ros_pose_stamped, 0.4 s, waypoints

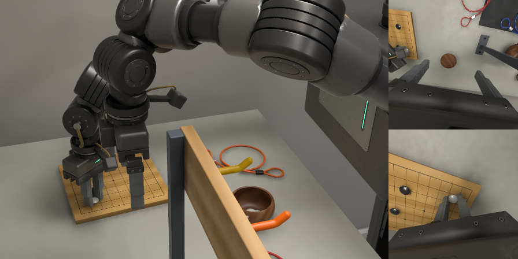R 641 -119 25, 0 0 -100, 77 64 0, 21. L 580 120 235, 0 0 -100, 0 100 0, 110. Base. Camera 662 868 784, -21 -83 -52, -97 24 1
right_pose: {position: {x: 0.6405, y: -0.1190, z: 0.0253}, orientation: {x: 0.425, y: 0.905, z: 0.000, w: 0.001}}
right_gripper: {position: 0.0206}
left_pose: {position: {x: 0.5801, y: 0.1199, z: 0.2348}, orientation: {x: 0.000, y: -1.000, z: 0.000, w: 0.000}}
left_gripper: {position: 0.1100}
base: {forward: 0.0000, left: 0.0000, turn_left: 0.000}

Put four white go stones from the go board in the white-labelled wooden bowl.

right_pose: {position: {x: 0.6318, y: -0.1161, z: 0.0518}, orientation: {x: 0.411, y: 0.912, z: 0.000, w: 0.001}}
right_gripper: {position: 0.0156}
left_pose: {position: {x: 0.5800, y: 0.1198, z: 0.2349}, orientation: {x: 0.000, y: -1.000, z: 0.000, w: 0.000}}
